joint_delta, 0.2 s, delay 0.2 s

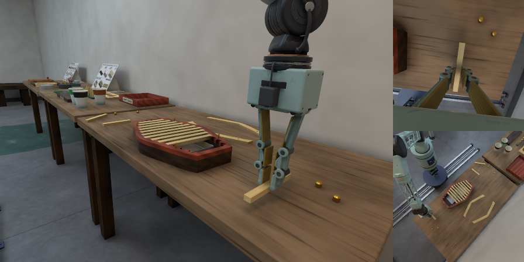R joints 37 52 92 0 36 -37, 716 -509 65, 1 0 -100, 0 -100 0, 17. Torso joints 144. Camera 273 -741 307, 64 71 -29, 75 -66 4

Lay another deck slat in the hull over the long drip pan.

R455449545496512555483
